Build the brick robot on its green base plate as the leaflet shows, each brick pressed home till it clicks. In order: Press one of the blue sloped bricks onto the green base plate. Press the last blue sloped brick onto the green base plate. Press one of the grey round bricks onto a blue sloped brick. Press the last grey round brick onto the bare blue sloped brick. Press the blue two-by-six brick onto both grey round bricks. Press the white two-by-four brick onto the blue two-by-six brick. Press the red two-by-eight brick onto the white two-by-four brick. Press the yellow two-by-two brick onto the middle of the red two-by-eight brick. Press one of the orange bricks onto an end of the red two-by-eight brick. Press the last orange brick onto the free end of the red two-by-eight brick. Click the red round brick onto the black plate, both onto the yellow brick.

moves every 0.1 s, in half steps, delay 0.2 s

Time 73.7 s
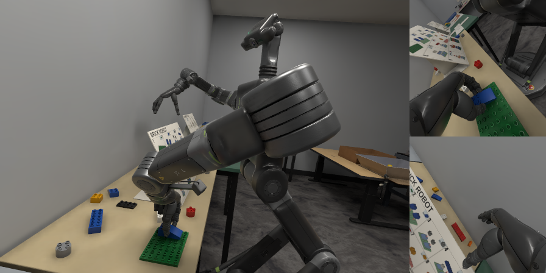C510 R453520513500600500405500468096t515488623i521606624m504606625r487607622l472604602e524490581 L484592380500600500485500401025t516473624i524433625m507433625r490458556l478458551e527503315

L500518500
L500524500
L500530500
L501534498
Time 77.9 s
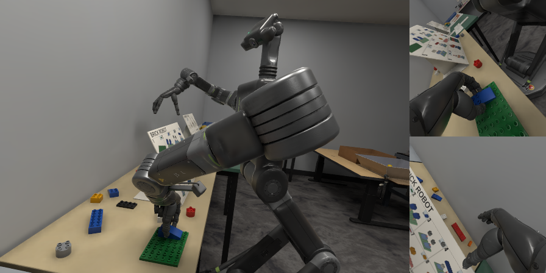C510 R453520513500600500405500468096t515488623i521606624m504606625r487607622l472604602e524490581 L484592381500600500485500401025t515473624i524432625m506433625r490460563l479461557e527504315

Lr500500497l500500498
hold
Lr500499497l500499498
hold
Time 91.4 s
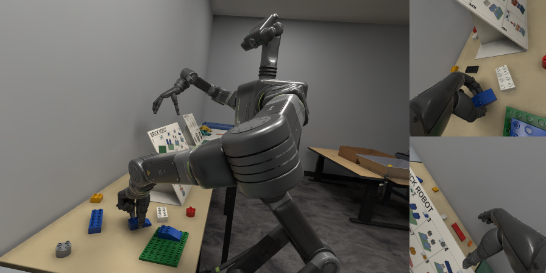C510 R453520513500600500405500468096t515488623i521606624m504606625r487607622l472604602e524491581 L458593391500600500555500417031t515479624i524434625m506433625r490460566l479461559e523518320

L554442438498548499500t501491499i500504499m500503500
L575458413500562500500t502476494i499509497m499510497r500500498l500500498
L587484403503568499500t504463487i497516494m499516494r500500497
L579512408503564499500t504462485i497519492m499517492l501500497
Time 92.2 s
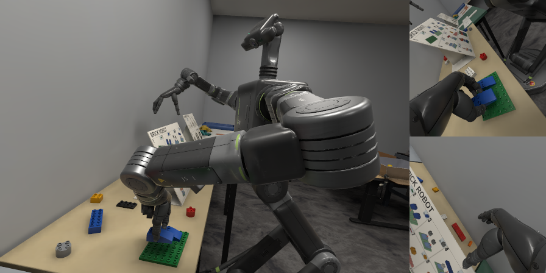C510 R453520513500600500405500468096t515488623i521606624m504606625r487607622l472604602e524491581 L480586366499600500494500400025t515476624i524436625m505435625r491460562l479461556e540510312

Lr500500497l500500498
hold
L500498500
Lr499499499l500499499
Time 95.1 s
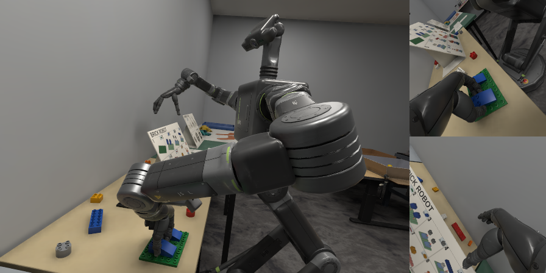C510 R453520514500600500405500469096t515488623i521606624m504606625r487607622l472604602e523491581 L481594366500600500486500401026t515478624i524438624m507437623r490457556l478458551e537513314

L501496496t500502500i500498500m500499500
L501494498t500502500i500498500m500498500
L500492500t500503500i500493500m500492501r500502504l500501503
L499490502t500501500i500493500
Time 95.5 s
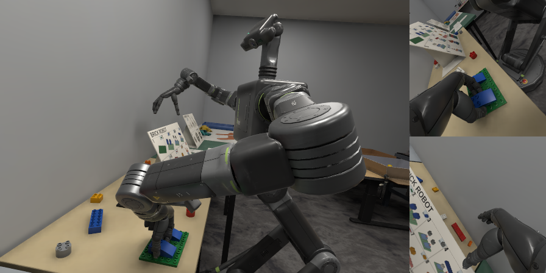C510 R453520513500600500405500468096t515488623i521606624m504606625r487607622l472604602e524491581 L481594365500600500486500401031t515481624i524435625m507435623r490457556l478458551e537513313

L500490500t500499500m499496501r500502507l501502506
L500492500t500498500m499499501
L500494500t500498500i500499500m500499501r500500504l500500503
Li500499501m500499501r500500502l500500502
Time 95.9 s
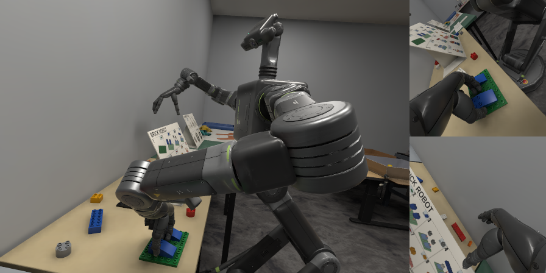C510 R453520513500600500405500468096t515488623i521606624m504606625r487607622l472604602e524491581 L481592365500600500486500401039t515481624i524428625m506428624r490460563l479461557e537513313

Lr500500502
hold
Ll500500501
L500500500t500495500i499506500m500506500
Lt500489500i499512500m500511500
L500502500t500489500i500514500m500512500
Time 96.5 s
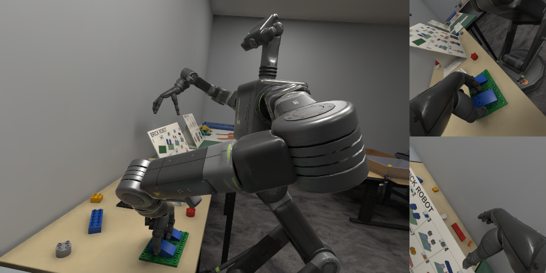C510 R453520513500600500405500468096t515488623i521606624m504606625r487607622l472604602e524491581 L481592366500600500486500401038t515480624i524427626m506427625r490460566l479461559e538512313

Lt500500499i500502500m500501500
Lt501485496i499507497m500506497r500500499l501500499
Lt503469489i497513494m499512493r500500497l501500497
Lt505460483i497519492m499518491
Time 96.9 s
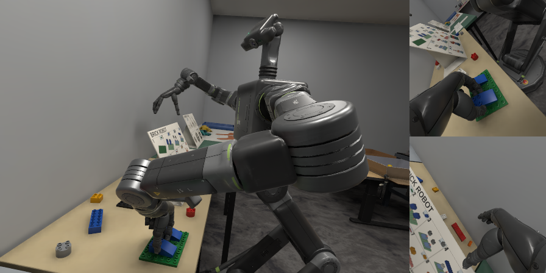C510 R453520513500600500405500468096t515488623i521606624m504606625r487607622l472604602e524491581 L481592366500600500486500401029t515477625i524435627m506433626r490460566l478461560e538512313

Lt505461484m499517492r500500497l500500497
Li498520493m499518492r500500497
Ll500500498
Lr500500497l501499498
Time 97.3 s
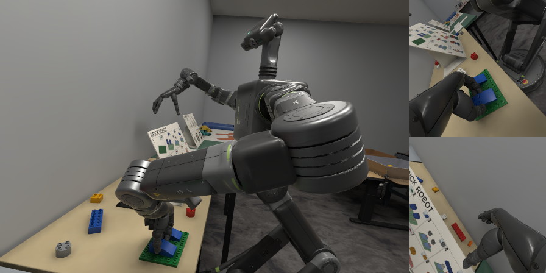C510 R453520513500600500405500468096t515488623i521606624m504606625r487607622l472604602e524491581 L481592365500600500486500401025t515475624i523435625m506434625r490460562l479461556e537513313

hold
Lr500499497l500499498
hold
hold
Lr499499499l500499498
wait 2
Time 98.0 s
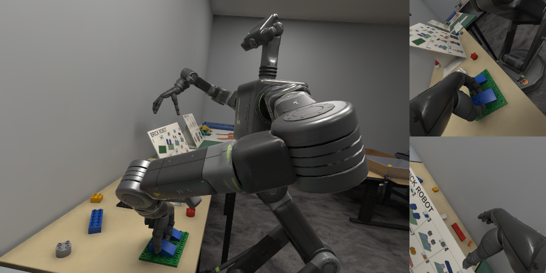C510 R453520513500600500405500468096t515488623i521606624m504606625r487607622l472604602e524491581 L481592365500600500486500401025t515475624i524435625m506434625r490458557l478459551e537513313

L500498500r500499499
L500496500
L498496499500496500500
L498496499502494501500
L498500499502494501500
L500502500
L500506500
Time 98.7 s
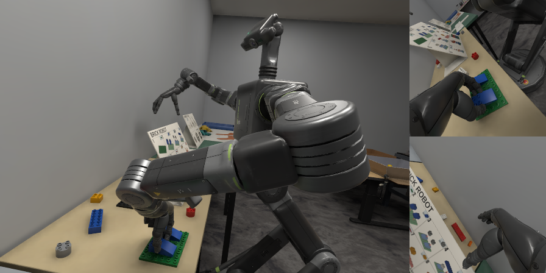C510 R453520513500600500405500468096t515488623i521606624m504606625r487607622l472604602e524491581 L481591365500600500488500401025t515475624i524435625m506434625r490457556l478458551e538512313

L500508500
L500514500
L500520500
L500526500
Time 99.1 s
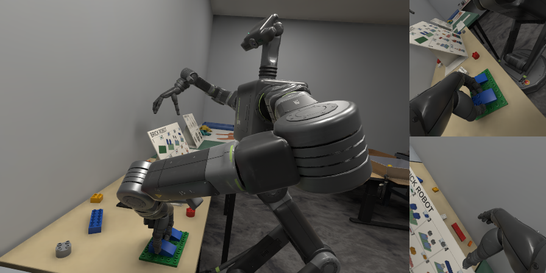C510 R453520513500600500405500468096t515488623i521606624m504606625r487607622l472604602e524491581 L481592365500600501489501401025t515475624i524435625m506434625r490457556l478458551e538512313

L501532498
L501536498
L501540498
hold
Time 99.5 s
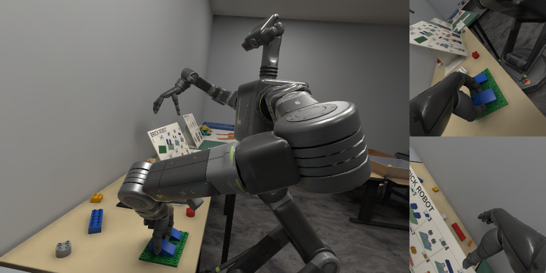C510 R453520514500600500405500468096t515488623i521606624m504606625r487607622l472604602e524491581 L481593366499600501489501401025t515475624i524436625m506435624r490457556l478458551e538513313

hold
hold
L501526496499500497500t503469489i497514495m499512496
L501520496t501489498i499505499m500504499
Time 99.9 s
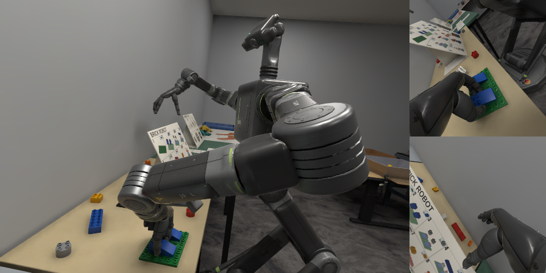C510 R453520514500600500405500468096t515488623i521606624m504606625r487607622l472604602e523491581 L481594366499600501489501401025t515476624i525437625m506436623r490457556l478458551e537514313

L501512496t500501500i500499500m501500500
L501504496t500501500m500499500
L501498496t500502500i500498500m500499500
L501496496t500502500i500498500m500499500
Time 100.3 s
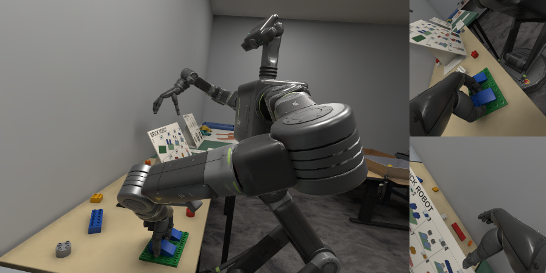C510 R453520514500600500405500469096t515488623i521606624m504606625r487607622l472604602e523491581 L481594366500600500489500401028t515478624i525435625m507434623r490457556l478458551e537514313

L500492500t500505500i500494500m500494500r500501501l500501501
L500490500t500502500i500494500m500493501r500503503
L499490502r500502506l500501504
L500490500t500498500i499498500m500499501l500501503
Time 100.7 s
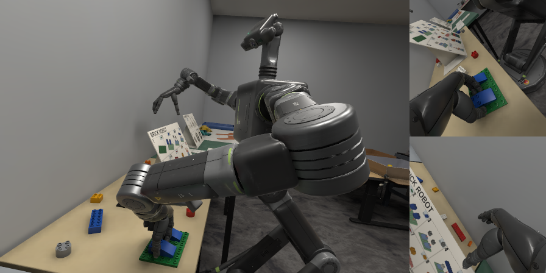C510 R453520513500600500405500468096t515488623i521606624m504606625r487607622l472604602e524491581 L481593365500600500489500401037t515482624i525430625m506430623r490458557l478459551e538513313

Lm500500501r500500503l501501506
Lr500500502l500500503
Lr500500502l500500503
Lr500500502l500500502
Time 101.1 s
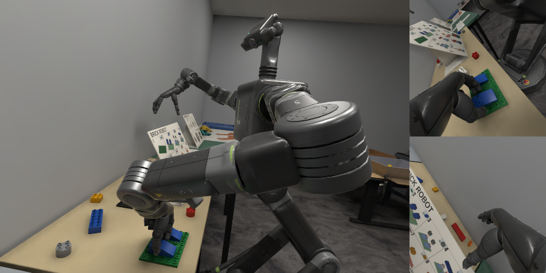C510 R453520513500600500405500468096t515488623i521606624m504606625r487607622l472604602e524491581 L481592365500600500489500401038t515480624i524427625m506427625r490460562l478460557e538513313

Lr500500502l501501502
Lt500495500i500504500m500505500r500500502
Lt500489500i500510500m500511500
L500500500t500489500i500511500m500512500
Lt500498500i500508500m500503500
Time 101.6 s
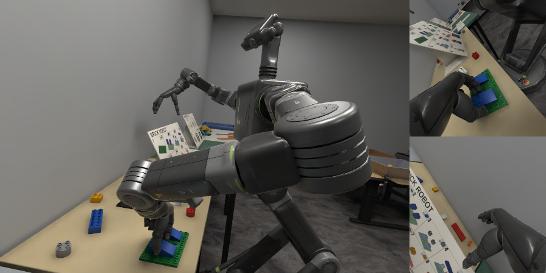C510 R453520513500600500405500468096t515488623i521606624m504606625r487607622l472604602e524491581 L481592365500600500489500401033t515478624i524430625m506430625r490460565l479461559e538513313

Lt502485496i499504498m499505497r500500499l500500499
Lt503470489i498510496m499511494r500500497l500500497
Lt505460483i497515494m499517492l501500497
Lt504463484i498517494m499518492r500500497
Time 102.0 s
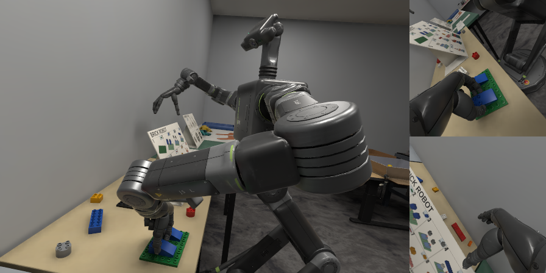C510 R453520513500600500405500468096t515488623i521606624m504606625r487607622l472604602e524491581 L481592365500600500489500401027t515475625i524434625m506433625r490460565l479461559e538513313

L499500502t504463484i498520493m499521491r500500497l501499497
hold
Lr500500497l500500498
Lr500499497l500500498
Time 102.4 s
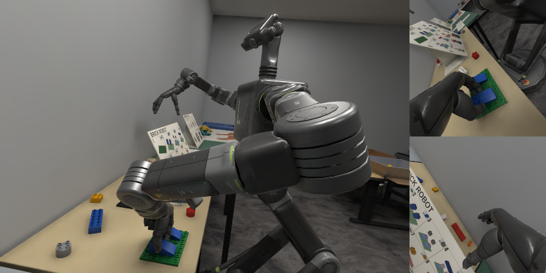C510 R453520513500600500405500468096t515488623i521606624m504606625r487607622l472604602e524491581 L481592365500600500489500401025t515473624i524433625m506433625r490460561l479460555e538513313

hold
hold
Lm500520491r499499498l500499499
hold
hold
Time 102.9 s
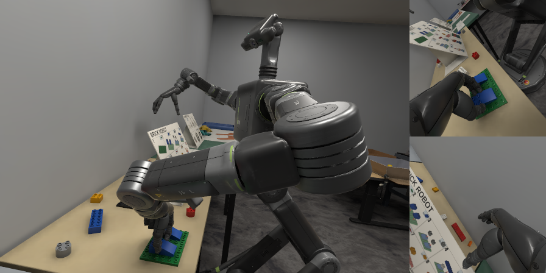C510 R453520513500600500405500468096t515488623i521606624m504606625r487607622l472604602e524491581 L481592365500600500489500401025t515473624i524433625m506433625r490459558l479460553e538513313

Lr500498499l500499499
L500502500
L500506500
L500510500
L501516498
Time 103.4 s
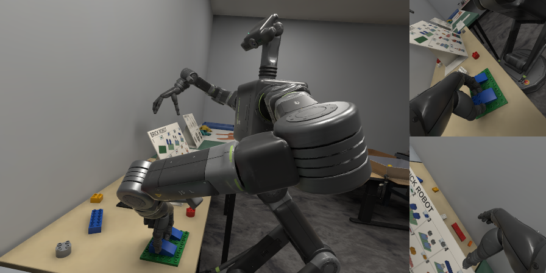C510 R453520513500600500405500468096t515488623i521606624m504606625r487607622l472604602e524491581 L481592365500600500489500401025t515473624i524434625m508433625r490457556l478458551e538513313

L501522498
L501528498
L501530498
L501534498e488506504
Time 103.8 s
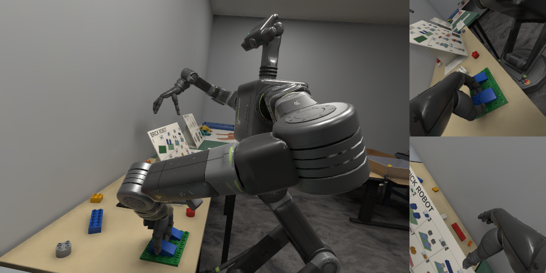C510 R453520514500600500405500468096t515488623i521606624m504606625r487607622l472604602e524491581 L481593366500600500489500401025t515474624i524434625m508433625r490457556l478458551e538513313

L501534498
hold
Lt504461483m497518493
hold
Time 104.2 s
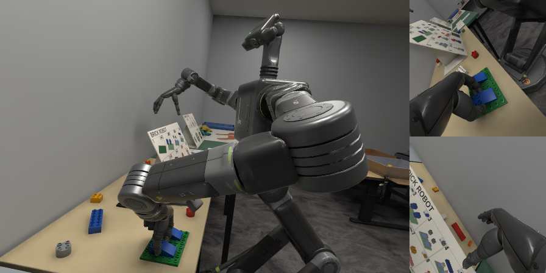C510 R453520514500600500405500468096t515488623i521606624m504606625r487607622l472604602e524490581 L481594366500600500489500401025t515475624i524435624m508435623r490457556l478458551e537513313

hold
L499526496t502479495i498509498m499509498
L499522496t501500500i501500500m501500500
L499514496t500501500i500499500m501499500
L501504496t500502500i500499500m501499500
L501498496i500499500m500499500
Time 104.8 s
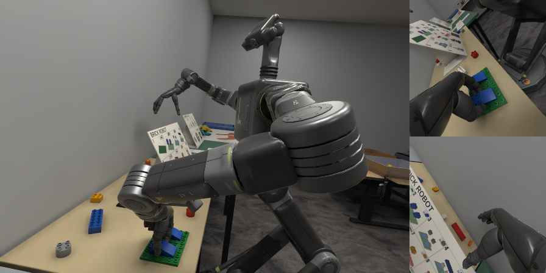C510 R453520514500600500405500469096t515488623i521606624m504606625r487607622l472604602e523491581 L481594366500600500489500401027t516476624i524434625m507434624r490457556l478458551e537513313

L501494498t500503500i500498500m500499500
L501488498t499509500i500491500m500491500r500501504l501502502
L496478501500498500500t499509500i499489500m499489501l501503503
L477458499500492500500t500506500i499493500m499492501r500502507l500502505
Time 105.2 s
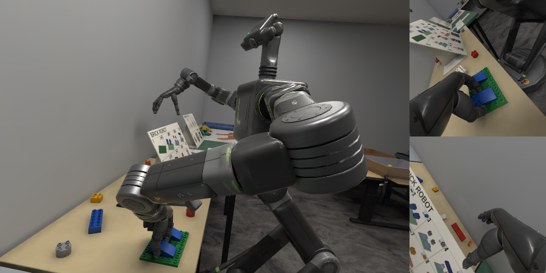C510 R453520513500600500405500469096t515488623i521606624m504606625r487607622l472604602e524491581 L481594365500600500489500401032t516478624i525432625m508431624r490457556l478458551e537513313

L451444494500484500500t500501501
L413448488500476500500r500499503l501500503
L382466486500472500500t500499500i500499500r500500502l501500502
L363484486500470500500i500499501r500500502e418514532
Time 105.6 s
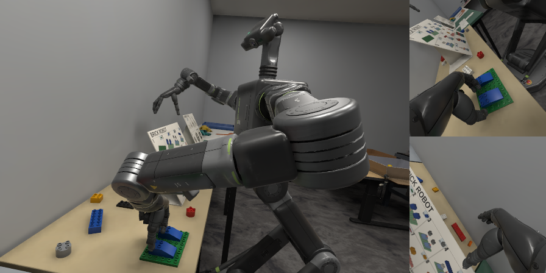C510 R453520513500600500405500468096t515488623i521606624m504606625r487607622l472604602e524491581 L476586365500600500494500400049t515486624i524422625m507421625r490459563l478461556e537511313

L358494484500470500500l500500502e408514541
L360500485499470502500r500501501e408516549
L368508485497472501500e411516557
L389520486497474501500
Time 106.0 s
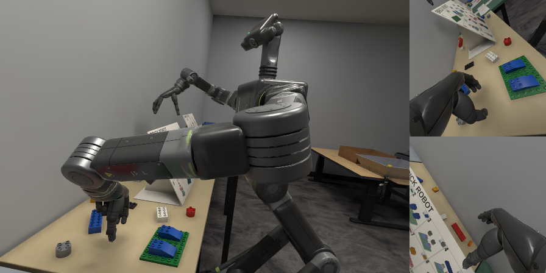C510 R453520513500600500405500469096t515488623i521606624m504606625r487607622l472604602e524491581 L451582361501600501515501401049t515485624i524421626m507421625r490459565l479461558e522514319

L415532489497476501500
L448532493499482502500
L476526496499490502500
L494516498
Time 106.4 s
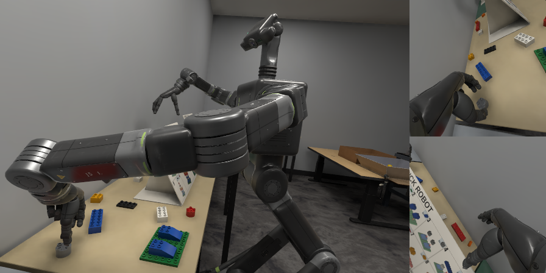C510 R452520513500600500405500469096t515488623i521606624m504606625r487607622l472604602e524491581 L427585359501600501533500406049t515485624i524421626m507421625r490460566l479461559e506518330

hold
hold
L503498499499498502500
hold
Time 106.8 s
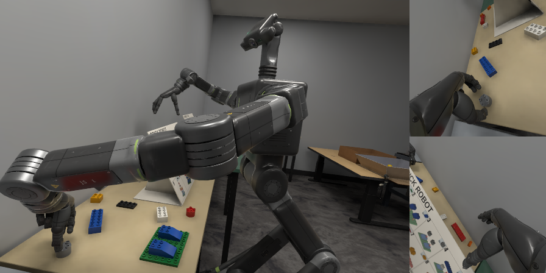C510 R453520513500600500405500468096t515488623i521606624m504606625r487607622l472604602e524491581 L424589358501600500537500407049t515485624i524421626m507421625r490460566l479461559e503520333

hold
hold
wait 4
L502510501t500495500i500505499m500504500
L502522501
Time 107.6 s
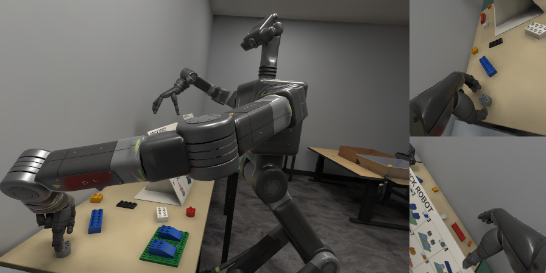C510 R452520513500600500405500468096t515488623i521606624m504606625r487607622l472604602e524491581 L424589358500600500538500407049t515485624i524421626m507421625r490460566l479461559e504520333

L502530501i500505500m500504500
L503526499t500496500i500504500m500504500
L503516499i500504500m500504500
Lt500496500i500504500m500504500
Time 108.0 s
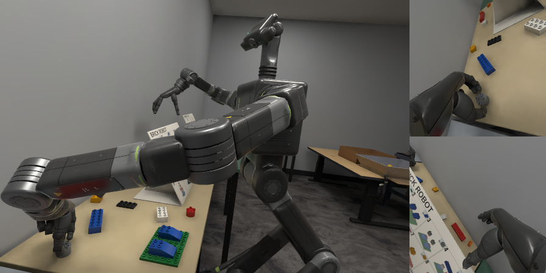C510 R452520513500600500405500468096t515488623i521606624m504606625r487607622l472604602e524491581 L424594358500600500538500407039t515480624i524427625m507426625r490460566l479461559e503522334

Lt500496500i500504500m500504500
Lt500496500i500504500m500504500
L500496500t500496500i500504500m500504500
L502490501t500501500i500499500m500504500
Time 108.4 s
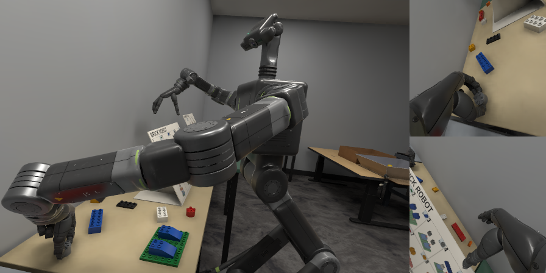C510 R452520513500600500405500468096t515488623i521606624m504606625r487607622l472604602e524491581 L424595358500600500538500407029t515476624i524432625m507432625r490460566l479461559e503523334

L508466501500494500500t500499500i500501500m499500500
L519444500500488500500t501487497i499506498m499504498r500500499l500500499e533462458
L546434503500476500500t502476493i499511497m499508496r500500497l501500497
L571438507500466500500t501480494m500508497
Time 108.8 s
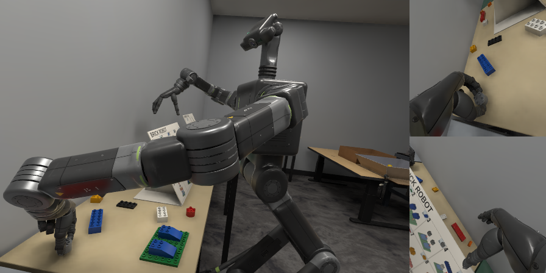C510 R452520513500600500405500468096t515488623i521606624m504606625r487607622l472604602e524491581 L425591358500600500540500408028t515476625i524433625m506433625r490460566l479461559e504522333

L595448511500458500500t502477493i498512497m500510497r500500497l501499497
L617466516500454500500t502475491i498514496m500512496r500500497
L635484520501452498500t503471489i498516495m500514494r500500497l500500498
L642492522503450499500t503470489r500500497l500500498
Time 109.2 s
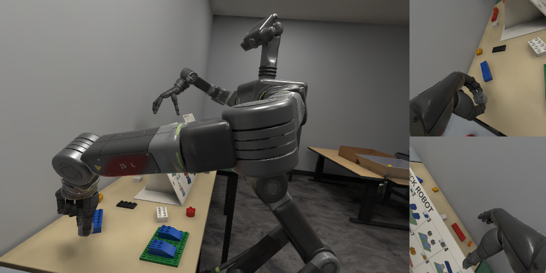C510 R453520513500600500405500468096t515488623i521606624m504606625r487607622l472604602e524491581 L440580360500600499561499421024t515473624i524434625m506434625r490460562l479461556e521512319

L640498522503450499500l500500498
L622512520502452501500r500499497l500499498
L595526517502456501500
L558530511503468499500
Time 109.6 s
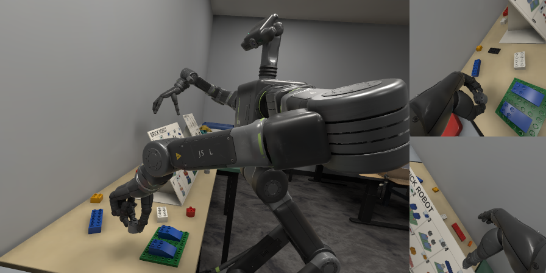C510 R453520513500600500405500468096t515488623i521606624m504606625r487607622l472604602e524491581 L468579363500600499585500447024t515473624i525434625m507434625r490460559l479460553e547505311

L523526506501480498500r499499499l500499499
L506516502
hold
Lr500498499
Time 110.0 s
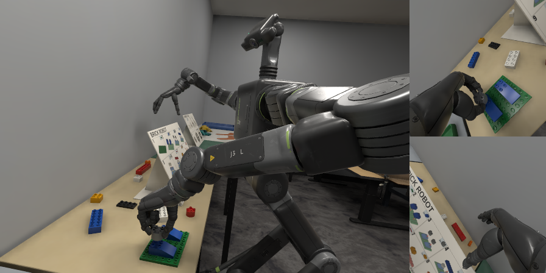C510 R453520513500600500405500469096t515488623i521606624m504606625r487607622l472604602e524491581 L479585366500600500594500465024t515473624i525434625m507434625r490459557l478459552e556503310

hold
L498498499
hold
L498500499
L499506497503500499500
L499510496505500497500t504470489
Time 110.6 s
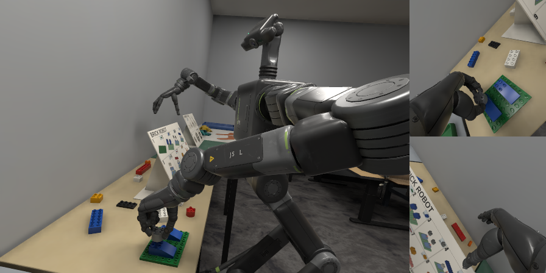C510 R453520513500600500405500468096t515488623i521606624m504606625r487607622l472604602e524491581 L479585365500600500594500465024t515473624i525434625m507434625r490457556l478459551e555504310

L499512496
L501510498
L500510500
L500510500
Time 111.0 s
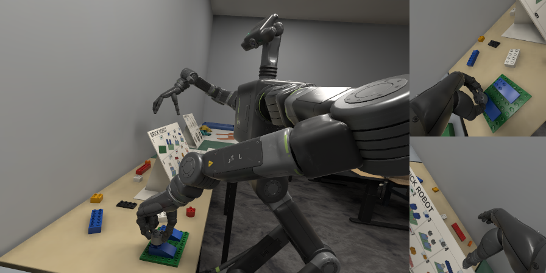C510 R453520513500600500405500468096t515488623i521606624m504606625r487607622l472604602e524491581 L479587365501600502594500465024t515473624i525434625m507434625r490457556l478459551e555504310

L498514499
L500518500
L500524500
L500526500
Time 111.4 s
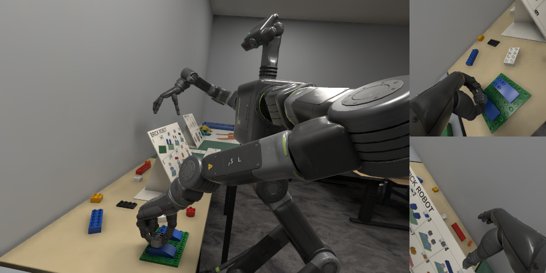C510 R453520513500600500405500468096t515488623i521606624m504606625r487607622l472604602e524491581 L479589365501600502594500465023t515473624i525434625m507435624r490457556l478459551e554504310

hold
L501524498
hold
hold
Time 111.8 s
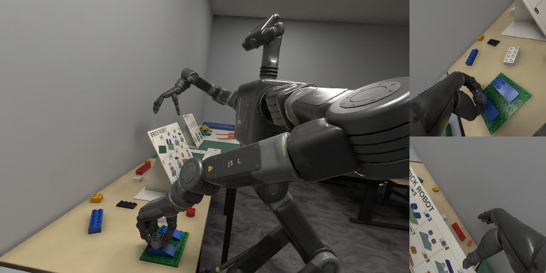C510 R453520514500600500405500468096t515488623i521606624m504606625r487607622l472604602e524491581 L479590365500600502594501465023t515474624i524436624m506435623r490457556l478459551e554505310

Lt503470489i497512496m499511496
L501518498t501485496i499506498m500505498
L501516498t501500500i501500500m501500500
L501508498t501501500i501499500m501499500
L501498498t500501500i500498500m500498500
L503490499t500501500i500497500m500498500
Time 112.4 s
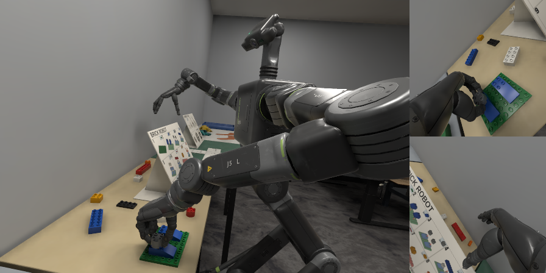C510 R453520514500600500405500469096t515488623i521606624m504606625r487607622l472604602e524491581 L479591365501600502594500465026t514476624i525435624m507435623r490457556l478459551e553505310

L501490498t500502500i500497500m500497500
L500488500t500508500i499491501m500490502r500500503l501502502
L500480500t501508500i499490501m500489502r500501504l500502505
L497454501i499492501r500502507l500502505
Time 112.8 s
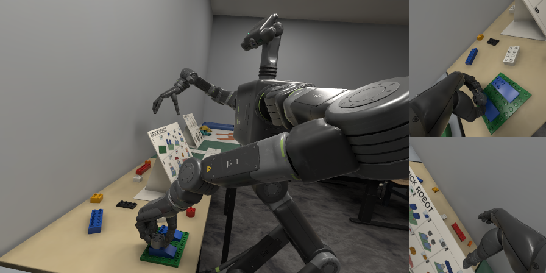C510 R453520513500600500405500469096t515488623i521606624m504606625r487607622l472604602e524491581 L479590365501600502594500465030t514478624i525432624m507432623r490457556l478459551e554505310

L496422501500502500500r500501504l500500502
L490392499500504500500r500500503l501500502
L484374499500506500500i500499500r500500502
L464374501500512500500
